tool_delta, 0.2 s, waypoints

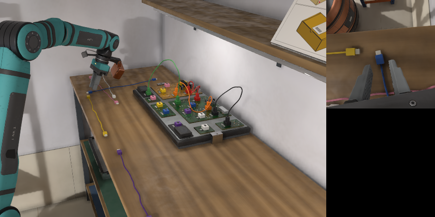R -335 584 1551, -35 91 -20, -50 0 87, 30. Base. Camera 616, 0 41 91, 100 1 0

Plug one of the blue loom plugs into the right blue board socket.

R500500516500500500500 B500500500
